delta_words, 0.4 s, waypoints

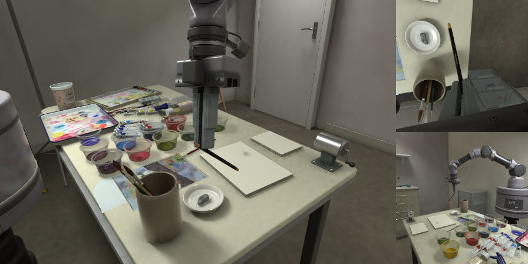R 3 207 394, -7 95 -31, 75 -16 -64, 6. Camera 430, -2 43 90, 100 4 0

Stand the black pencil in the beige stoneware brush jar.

R left 70 up 65 near 7 tipnear 23 ccw 7 tipleft 18 close 6
